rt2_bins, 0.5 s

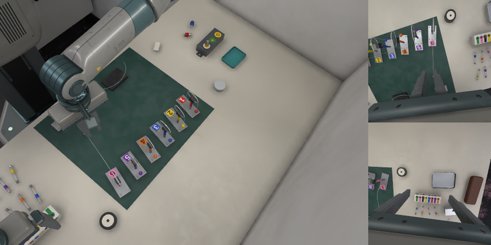R 669 -273 149, 0 0 -100, 0 -100 0, 128. L 524 12 125, 1 0 -100, -5 -100 0, 21. Camera 880 -82 869, -23 36 -90, 72 69 9

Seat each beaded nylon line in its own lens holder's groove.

0 128 128 128 128 128 128 0 93 123 74 128 128 120 213
